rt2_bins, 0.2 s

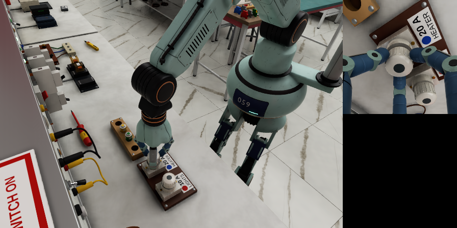R 556 -80 77, -1 -1 -100, -18 98 -1, 31, tips 0 -24 146, 20 11 146, -21 11 146. Base. Camera 856 199 607, -60 -45 -67, -64 77 5

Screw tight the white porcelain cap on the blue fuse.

0 128 128 128 129 127 114 229 128 134 125 121 124 123 135 124 123 128 128 128
